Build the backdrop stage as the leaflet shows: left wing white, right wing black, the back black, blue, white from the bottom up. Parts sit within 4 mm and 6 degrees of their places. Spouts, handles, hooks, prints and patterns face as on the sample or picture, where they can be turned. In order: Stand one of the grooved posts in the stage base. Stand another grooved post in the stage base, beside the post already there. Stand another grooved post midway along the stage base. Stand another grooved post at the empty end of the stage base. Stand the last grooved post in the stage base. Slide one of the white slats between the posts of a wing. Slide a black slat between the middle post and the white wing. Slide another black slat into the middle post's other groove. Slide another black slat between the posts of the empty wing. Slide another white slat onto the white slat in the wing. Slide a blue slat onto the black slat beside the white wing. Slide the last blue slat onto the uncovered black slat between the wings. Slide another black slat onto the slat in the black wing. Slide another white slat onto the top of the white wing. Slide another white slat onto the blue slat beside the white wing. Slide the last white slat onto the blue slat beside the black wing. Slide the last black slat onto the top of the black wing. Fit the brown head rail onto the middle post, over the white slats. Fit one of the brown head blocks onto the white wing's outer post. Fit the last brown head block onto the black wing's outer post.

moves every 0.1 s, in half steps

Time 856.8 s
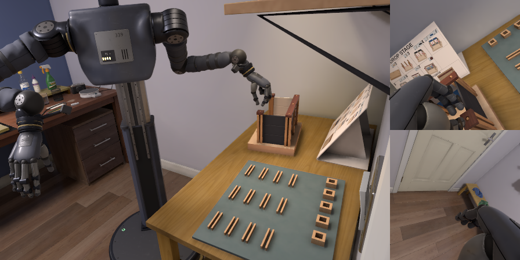C525 R384601411500600500512500401096t515488623i521606624m504606625r487607622l472604602e306543466 L566605540500600500410500544009t514465625i524441626m506441625r490460566l478461560e477565593

hold
Lt501508500i500493500m500492500
Lt501516500i500484500m500484500
Lt500515500m500485500
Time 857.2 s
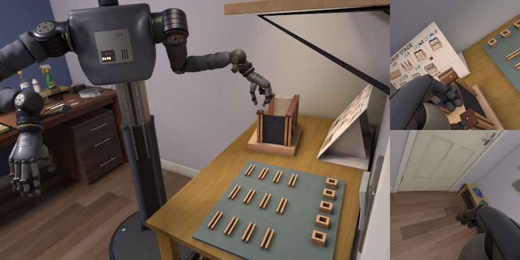C525 R384601411500600500512500401096t515488623i521606624m504606625r487607622l472604602e306543466 L566605540500600500410500544029t515475625i524431626m506431625r490460566l478461560e477565593

hold
hold
hold
hold
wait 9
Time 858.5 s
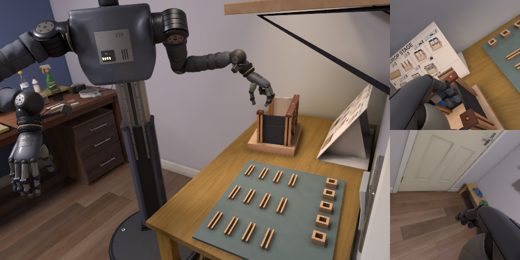C525 R384601411500600500512500401096t515488623i521606624m504606625r487607622l472604602e306543466 L566605540500600500410500544041t515481625i524425626m506425625r490460566l478461560e477565593

L500508500
L500524500
L500532500
L500532500
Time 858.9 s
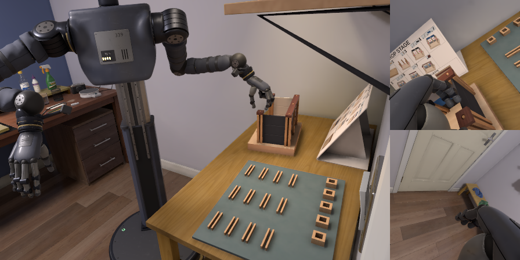C525 R384601411500600500512500401096t515488623i521606624m504606625r487607622l472604602e306543466 L566610540499600500410500544041t515481625i524425626m506425625r490460566l478461560e476567592

L500528500
L500524500
L500518500
hold
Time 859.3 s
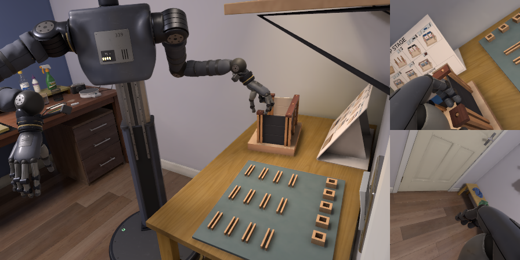C525 R384601411500600500512500401096t515488623i521606624m504606625r487607622l472604602e306543466 L566614540499600500410500544041t515481625i524425626m506425625r490460566l478461560e475568590

hold
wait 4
L501498502
hold
hold
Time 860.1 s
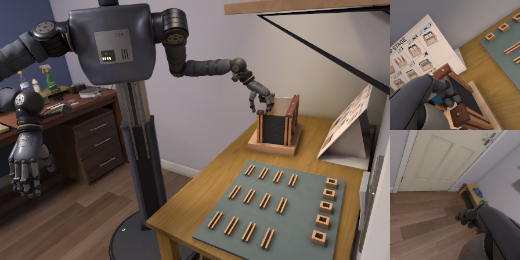C525 R384601411500600500512500401096t515488623i521606624m504606625r487607622l472604602e306543466 L566614541500600500410500544041t515481625i524425626m506425625r490460566l478461560e475568590

hold
Lt500493500i500507500m500505500
hold
Lt500493500i499507500m500505500
Lt500494500i499507500m500505500
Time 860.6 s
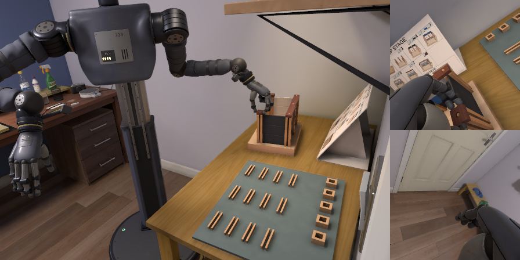C525 R384601411500600500512500401096t515488623i521606624m504606625r487607622l472604602e306543466 L566614541500600500410500544028t515474625i524432626m506430625r490460566l478461560e475568590

Lt500495499i500507499m500505500
Lt500500499i500502499m500505500
Lt501494499i500505499m500501500
Lt502486496i499507498m500503498r500499498l501499498
Lt502478494i498511497m500506497r500500497
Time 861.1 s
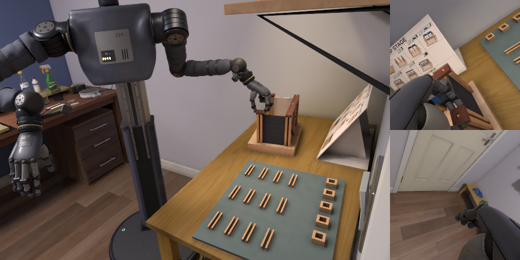C525 R384601411500600500512500401096t515488623i521606624m504606625r487607622l472604602e306543466 L566614541500600500410500544025t515474625i524435626m506433625r490460566l479461559e475568590

Lt503477493i498512496m500508496r500500497l501500497
Lr500500497l501500497
Lr500500497
Lr500500497l500500498
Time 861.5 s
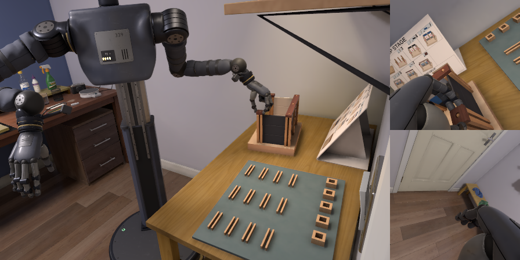C525 R384601411500600500512500401096t515488623i521606624m504606625r487607622l472604602e306543466 L566614540500600500410500544024t514473624i524435626m506433625r490460561l479460555e475568590

Lr500500497l500500498
hold
Lr500499497l500499498
hold
L501500502497500499500
L503500505496500500500r499499499l500499499
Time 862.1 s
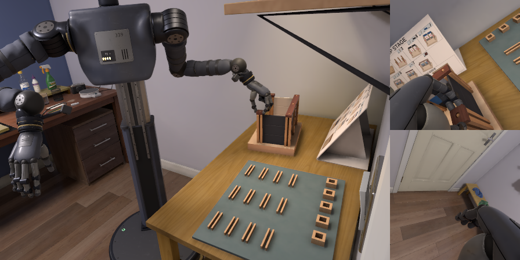C525 R384601411500600500512500401096t515488623i521606624m504606625r487607622l472604602e306543466 L566614540500600499410500544024t514473624i524435626m506433625r490459557l479460552e475568590

L503498505496498500500
hold
L500500500r500499499l500499499
hold
hold
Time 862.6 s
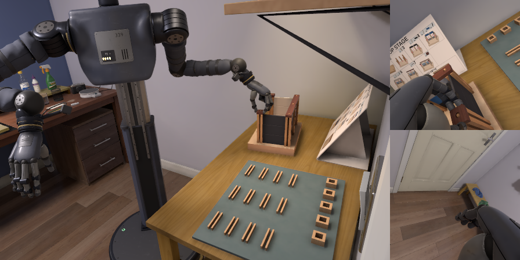C525 R384601411500600500512500401096t515488623i521606624m504606625r487607622l472604602e306543466 L566614541500600497410501543024t514473624i524435626m506433625r490458556l478458551e474568591

hold
hold
L497500499
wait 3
L502500499498498501500
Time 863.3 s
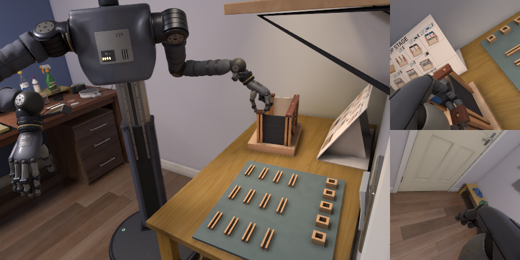C525 R384601411500600500512500401096t515488623i521606624m504606625r487607622l472604602e306543466 L566614541500600497410501543024t514473624i524435626m506433625r490458556l478458551e474568591

L502500499496496502500
hold
hold
Lt502489498i499506499m500504499
L500498500t501500500i500501500m500501500
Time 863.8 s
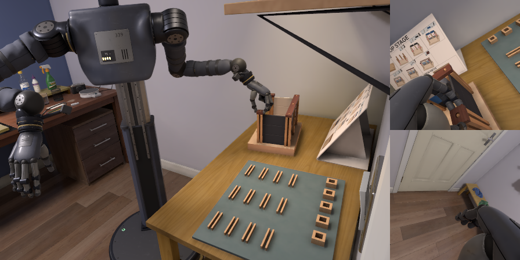C525 R384601411500600500512500401096t515488623i521606624m504606625r487607622l472604602e306543466 L566614541499600496409501541024t514473624i524434626m506433625r490458556l478458551e474568590

L500496500t500501500i500499500m500499500
L500492500t500502500i500497500m500497500
L500480500t500503500i500496500m500496500
L499464503t500507500i500491500m500492500r500501502l500501501
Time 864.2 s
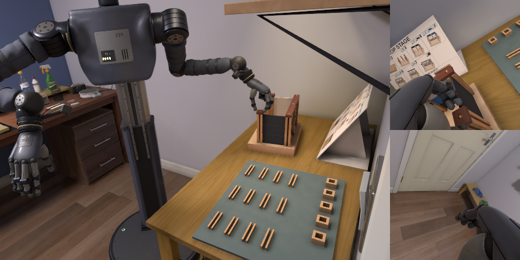C525 R384601411500600500512500401096t515488623i521606624m504606625r487607622l472604602e306543466 L566611541499600496409501541031t514477625i524431626m506430625r490458556l478458551e475568591

L497454517t500515499i500484499m500484500r500503503l501502505
L491454537t500520499i500480499m500480500r500501506l500501503e492452535
L484464565t501515500m500486501r500501504l501502505e478412552
L479472587m500494500r500500503l500501504
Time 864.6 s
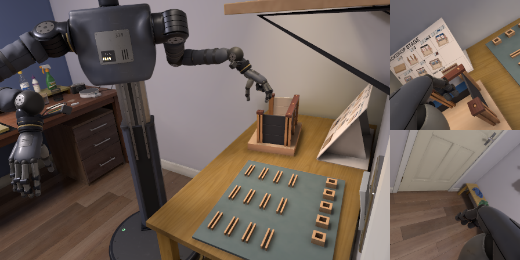C525 R384601411500600500512500401096t515488623i521606624m504606625r487607622l472604602e306543466 L564602551499600496409501541071t515496624i524410625m507410626r490460562l478460556e472556598

L476476600m500499500r500500502e446450516
L475480598r500500502l500500502e444486498
L477484592r500500502e452496492
L478486585r500500502l501500501e463506487
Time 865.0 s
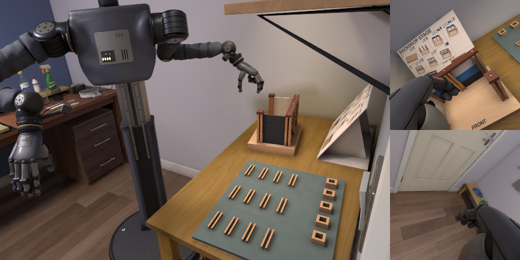C525 R384601411500600500512500401096t515488623i521606624m504606625r487607622l472604602e306543466 L559598572500600496409501541073t515497625i524409625m507410625r490460564l478461559e461550600

L484494565r500500502e474520483
L489500543e488526484
L495502522e495518489
hold
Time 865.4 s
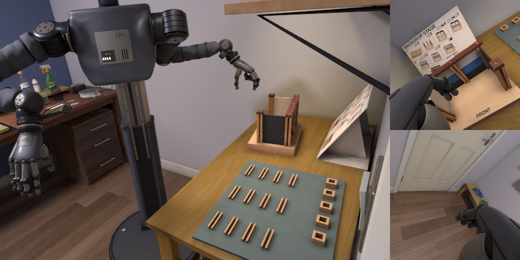C525 R384601411500600500512500401096t515488623i521606624m504606625r487607622l472604602e306543466 L557597580499600495409501541073t515497625i524409625m507410625r490460566l479461559e457554597

hold
hold
hold
hold
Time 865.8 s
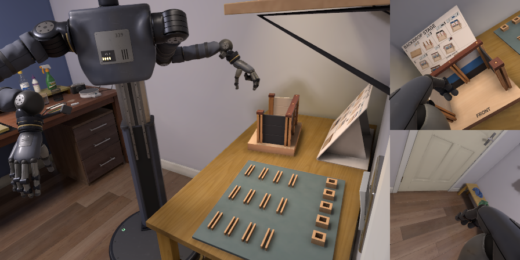C525 R384601411500600500512500401096t515488623i521606624m504606625r487607622l472604602e306543466 L557597580499600496409501541073t515497625i524409625m507410625r490460566l479461559e457554597

hold
hold
hold
hold
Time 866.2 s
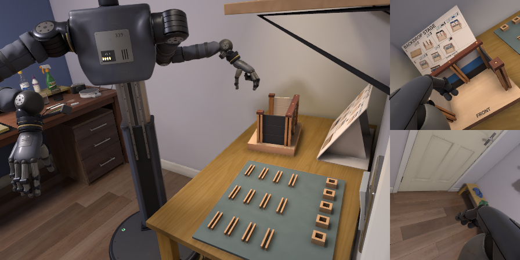C525 R384601411500600500512500401096t515488623i521606624m504606625r487607622l472604602e306543466 L557597580499600496409501541073t515497625i524409625m507410625r490460566l479461559e457554597

done
